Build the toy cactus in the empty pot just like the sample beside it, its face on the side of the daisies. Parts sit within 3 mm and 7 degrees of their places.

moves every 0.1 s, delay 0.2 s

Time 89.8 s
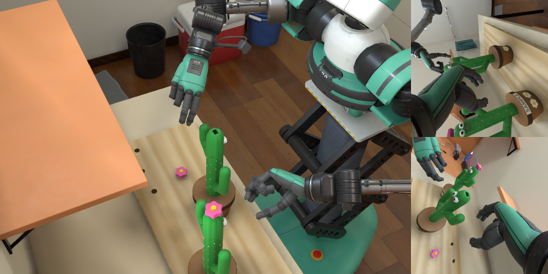C547 R481710467485598485476482405053t515513625i523581626m506582625r491540566l479539560e501701573 L526731415422555470534497406038t515480625i524427625m506427625r490460566l479461559e654693406

R477549514495514480500e505524519
R480551513496514480500
R485553512496514481500
R489554512495514481500
R494555511495514481500
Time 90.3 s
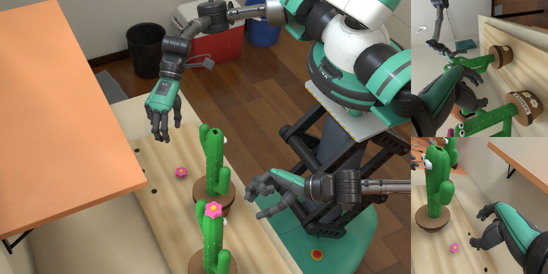C547 R472734473513597478450487415053t515513625i523581626m506582625r491540566l479539560e504715582 L526731415422555470534497406038t515480625i524427625m506427625r490460566l479461559e654693406

R499554511496513482500
R505550509497511485500
R508542507498508489500e509515511
R508530505499504495500e506509508
R506518503e504505506
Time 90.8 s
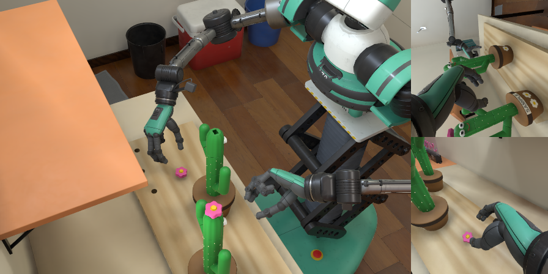C547 R473761478535587466431500428053t515513625i523581626m506582625r491540566l479539560e509727588 L526731415422555470534497406038t515480625i524427625m506427625r490460566l479461559e654693406

R504507501
R502502501500500500500
hold
hold
hold
R502504497t500503500i500499500m500498500
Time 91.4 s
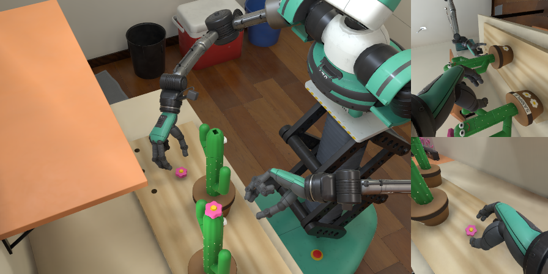C547 R475766479536587465430500429053t515513625i523581626m506582625r491540566l479539560e511728590 L526731415422555470534497406038t515480625i524427625m506427625r490460566l479461559e654693406

R504509495t500507499i500496499m500496499r500500498l500500498
R505514494t500500499i500499500m500499500r499500500l499500500
R505515494t500498500l500500501
R505515495r500500501l500500501
R505513496i500501500
R504509497
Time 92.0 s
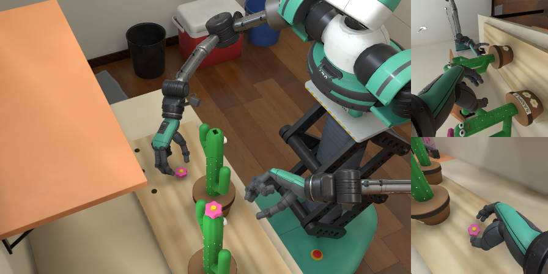C547 R477772476536587465430500429051t515514624i523580626m506580625r490540566l479539560e512731588 L526731415422555470534497406038t515480625i524427625m506427625r490460566l479461559e654693406

R502506499
R501503500
hold
R500501500500499500500
hold
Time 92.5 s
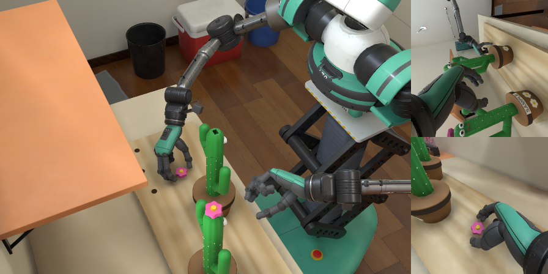C547 R478775475535587465430500429052t515513624i523580625m507580625r490540566l478539560e512732587 L526731415422555470534497406038t515480625i524427625m506427625r490460566l479461559e654693406

hold
Rt500503500i500497500m500498500
Rt500505500i500495500m500495500
Rt500505500i500495500
Rt500505500i500495500
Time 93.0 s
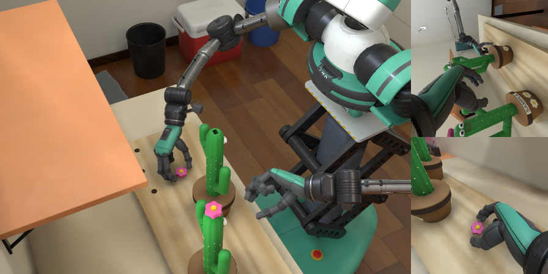C547 R478775475535587465431500428047t515516625i523578625m507579625r490540566l478539560e512732587 L526731415422555470534497406038t515480625i524427625m506427625r490460566l479461559e654693406

Rt500504500i500495500m499495500
Rt500504500i500495500
Rt500504500i500495500m500495500
Rt500504500i500495500m500495500
Rt500505500i500495500m500495500
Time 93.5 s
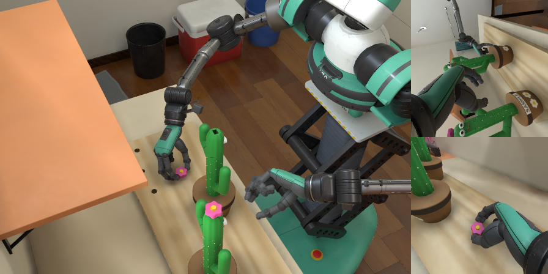C547 R478775475535587465431499428035t515522625i523570625m507575625r490540566l478539560e512732587 L526731415422555470534497406038t515480625i524427625m506427625r490460566l479461559e654693406

Rt500505500i500495500m499495500
Rt500499500i500500499m499494500
R501501501i500500499
Rm500494499
Rm500493499
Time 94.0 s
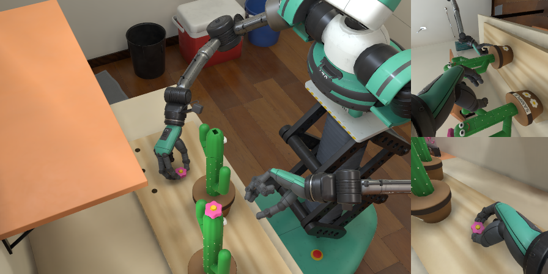C547 R478775475535587465431499428031t515523625i524568625m506571626r490540566l478539560e512732587 L526731415422555470534497406038t515480625i524427625m506427625r490460566l479461559e654693406

Ri500501500
Rt500509498i500498500m499497499
Rt502525493i499490498m499490496r500501498l500501498
Rt504538485i498483494m499483492r500500497l501500497
R500500500t504540482i497481493m499479491r500500497l501501497
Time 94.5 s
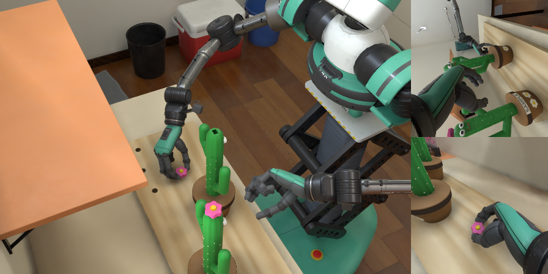C547 R478775475536587465431500428027t515526624i524566625m506569625r490540566l478539559e512732587 L526731415422555470534497406038t515480625i524427625m506427625r490460566l479461559e654693406

R500496500i497481493m499479491r500500497l501501497
R500491500r500500497
R499485500t503532487i498484495m500482493r500500497l500500498
R499480500t502528490i498487496m500484494r500500497l500500498
R499474500l500500498
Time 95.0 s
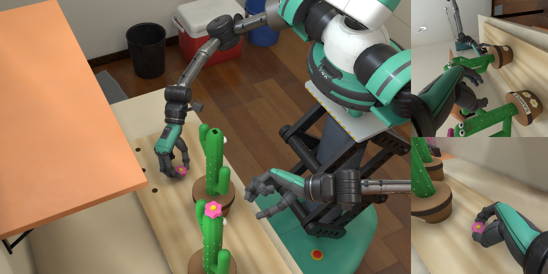C547 R478772475536587466431500428025t515527624i524566625m506568625r490540561l479540555e512731588 L526731415422555470534497406038t515480625i524427625m506427625r490460566l479461559e654693406

R499469499r500501497l500501498
R498461497
R498454496e491482496
R499448493r499501499l500501499e490479493
R501446492
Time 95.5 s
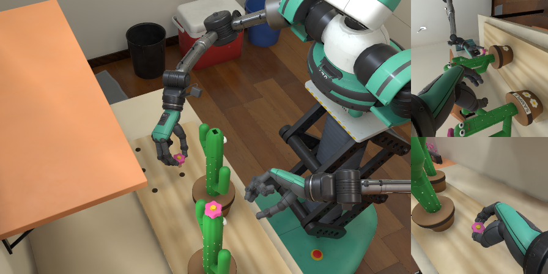C547 R477754474536587465431500428025t515527624i523566625m506568625r491541557l479541552e508725587 L526731415422555470534497406038t515480625i524427625m506427625r490460566l479461559e654693406

R503446489
R504447487r500502499
R506447486
R509448485
R511449483
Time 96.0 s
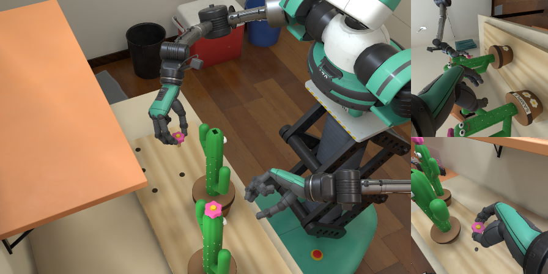C547 R479726468536587465431500428025t515527624i523566625m506568625r490543556l478542551e503715579 L526731415422555470534497406038t515480625i524427625m506427625r490460566l479461559e654693406

R513450481e494473476
R517452480e496472475
R520454479e499474474
R524456477e501474472
R527462476e503476472
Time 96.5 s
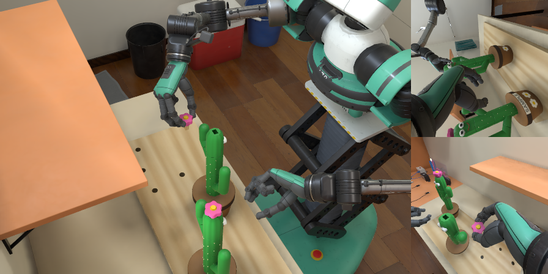C547 R486700458536587465431500428025t515527624i523566625m506568625r490543556l478542551e501701566 L526731415422555470534497406038t515480625i524427625m506427625r490460566l479461559e654693406

R529473476e504481475
R528482479
R521495485
R513503492
R506507497
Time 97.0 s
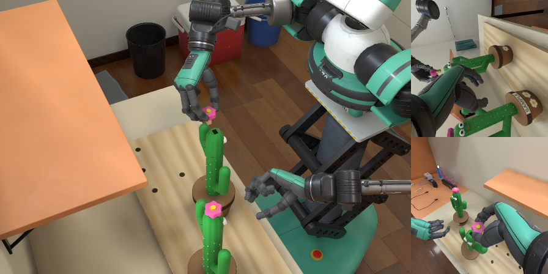C547 R501688447536587466430500428025t515527624i523566625m506568625r490543556l478542551e503692554 L526731415422555470534497406038t515480625i524427625m506427625r490460566l479461559e654693406

R502506500
R500504500
Rt501528490
hold
hold
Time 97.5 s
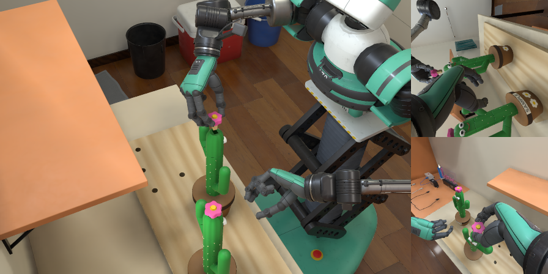C547 R502690446536587465430500428025t515527624i523566625m506568625r490543556l478542551e503694554 L526731415422555470534497406038t515480625i524427625m506427625r490460566l479461559e654693406

hold
R501502501500502499500
R501505501501503499500
R501507501501503499500
R501506500501502499500
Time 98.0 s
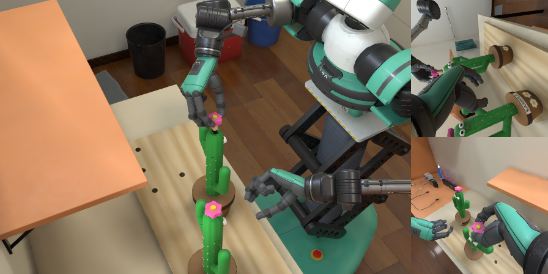C547 R502692446536587465429501430025t514527624i523566625m506569625r490543556l478542551e503694554 L526731415422555470534497406038t515480625i524427625m506427625r490460566l479461559e654693406

R500506500
R500506500
R500505501
R500504501
hold
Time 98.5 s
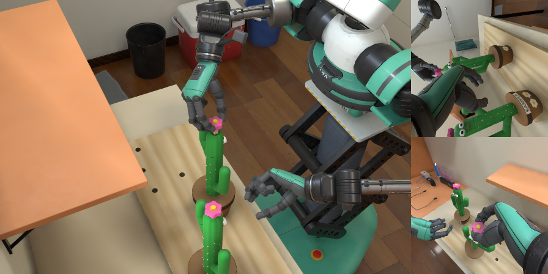C547 R502695446536587465428502431025t514527624i523566625m506569625r490543556l478542551e503696555 L526731415422555470534497406038t515480625i524427625m506427625r490460566l479461559e654693406

hold
hold
R500501500
R500503500
R500505500
R500505500
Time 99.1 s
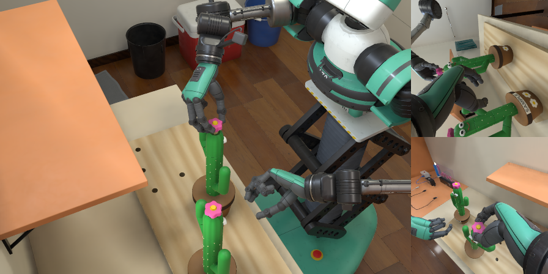C547 R502696446536587465428502431025t514527624i523566625m506569625r490543556l478542551e503697555 L526731415422555470534497406038t515480625i524427625m506427625r490460566l479461559e654693406

R500504500
R501503500
hold
hold
R500500501
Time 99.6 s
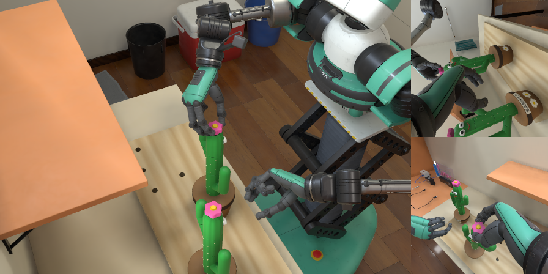C547 R502698446536587465428502431025t514527624i523566625m506569625r490543556l478542551e502698555 L526731415422555470534497406038t515480625i524427625m506427625r490460566l479461559e654693406

Rt503528491
Rt502521494i499490497m499488496
Rt501507498i500497499m500496499
R500499500t500500499i500501500m500501500
Rt500499500i500502500
Rt500499500i499502500m500502500
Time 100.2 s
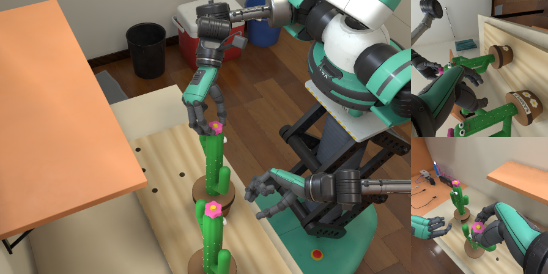C547 R502698446536587465428502431029t514525624i524567625m506570626r490543556l478542551e502698555 L526731415422555470534497406038t515480625i524427625m506427625r490460566l479461559e654693406

Rt500498500i500502500m500502500
Rt500494500i500505500m500505500r500499501l500499501
Rt500491500i500509500m500508500r500499502l500500503
Rt501493500m500505499r500498506l500499504
Rt501497500r500499504l501498506
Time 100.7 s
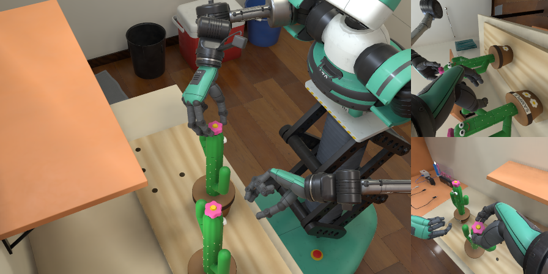C547 R502698446536587465428502431044t514517624i523575625m506577626r490542558l478542553e502698555 L526731415422555470534497406038t515480625i524427625m506427625r490460566l479461559e654693406

Rr500497504
Rr500498504l500500502
Rl500500502
hold
R500499500r500501501
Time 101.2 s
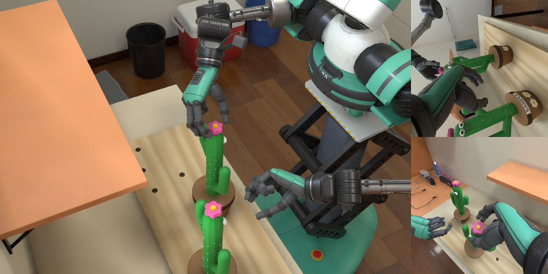C547 R502698446536587465428502431047t515516624i523578625m506578625r490539564l478540559e502698555 L526731415422555470534497406038t515480625i524427625m506427625r490460566l479461559e654693406

Rr500501501l501499501
R500498501r500501501
R499498501
R499497501
R498494502
R497490503
R495484506
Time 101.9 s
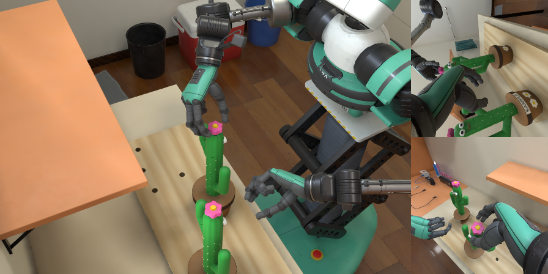C547 R502697447536587465428502431047t515516624i523578625m506578625r490540566l479539560e502697555 L526731415422555470534497406038t515480625i524427625m506427625r490460566l479461559e654693406

R494478508
R492473513500502500500
R490469518500505500500e499481509
R488465524500509500500
R487463528500511500500
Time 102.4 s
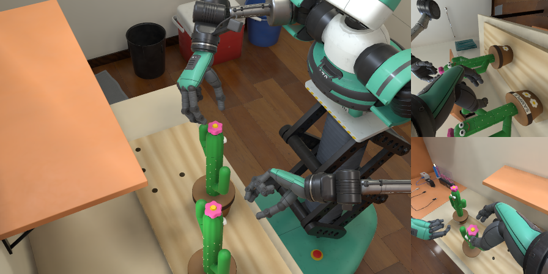C547 R498685452535587464425502433047t515516624i523578625m506578625r490540566l479539560e502691557 L526731415422555470534497406038t515480625i524427625m506427625r490460566l479461559e654693406

R488466528500512500500
R489470525500512500500
R492478517501509500500
R495487510501506500500
R498494504
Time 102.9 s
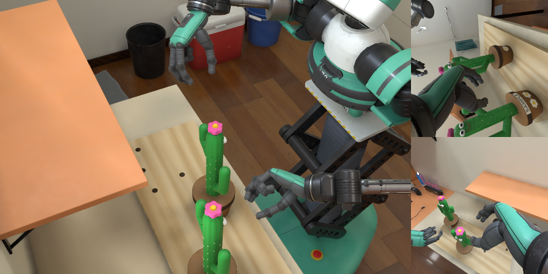C547 R492669464528586458414502449047t515516624i523578625m506578625r490540566l479539560e502682563 L526731415422555470534497406038t515480625i524427625m506427625r490460566l479461559e654693406

hold
hold
hold
hold
hold
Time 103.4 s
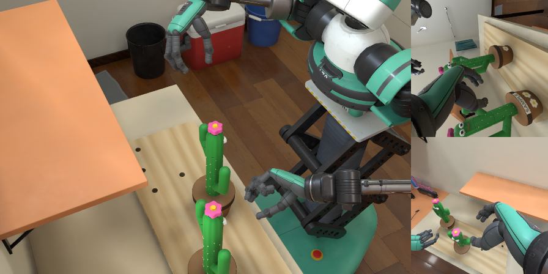C547 R491667466526587457413502452047t515516624i523578625m506578625r490540566l479539560e503681564 L526731415422555470534497406038t515480625i524427625m506427625r490460566l479461559e654693406

hold
hold
hold
hold
hold
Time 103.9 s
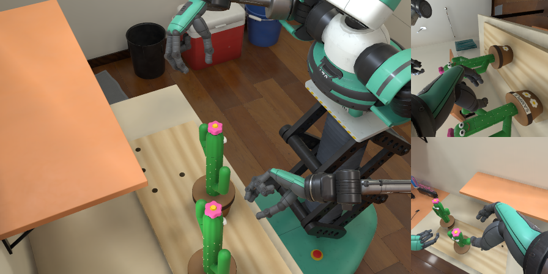C547 R491667466526587457413502451047t515516624i523578625m506578625r490540566l479539560e503681564 L526731415422555470534497406038t515480625i524427625m506427625r490460566l479461559e654693406

done
